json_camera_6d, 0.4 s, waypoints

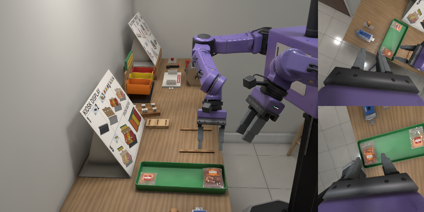R 173 134 1080, -4 100 4, -98 -5 17, 57. L 234 74 873, -46 83 30, -18 -42 89, 32. Base. Camera 725, -3 -90 -43
{"right": {"position": [0.173, 0.134, 1.080], "rotation": [-0.173, 0.034, -0.984, -0.984, -0.048, 0.171], "gripper": 0.057}, "left": {"position": [0.234, 0.074, 0.873], "rotation": [-0.868, -0.360, -0.343, -0.179, -0.416, 0.891], "gripper": 0.032}, "base": [0.000, 0.000, 0.000]}

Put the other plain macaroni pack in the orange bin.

{"right": {"position": [0.183, 0.206, 1.085], "rotation": [-0.113, 0.025, -0.993, -0.994, -0.013, 0.113], "gripper": 0.057}, "left": {"position": [0.234, 0.074, 0.873], "rotation": [-0.868, -0.361, -0.343, -0.179, -0.417, 0.891], "gripper": 0.032}, "base": [0.000, 0.000, 0.000]}
